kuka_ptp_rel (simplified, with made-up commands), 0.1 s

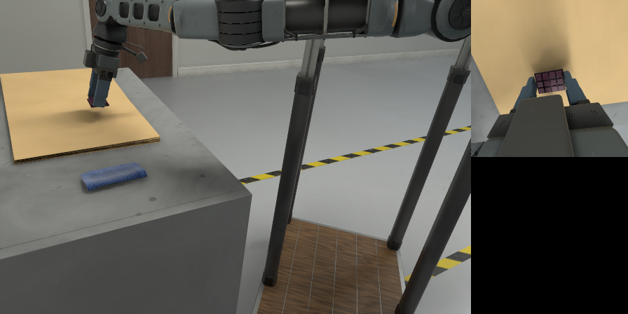R joints 65 82 91 48 -71 -78 -70, 372 -765 63, 18 -19 -96, -72 -69 0, 57. Torso joints 354. Camera 1194 -196 444, -85 -19 -49, -27 96 9

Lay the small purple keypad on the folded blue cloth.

PTP_REL {A1 -2.62, A2 0.07, A3 -0.10, A4 3.48, A5 -0.10, A6 -0.03, A7 2.56}
GRIP(47.0)
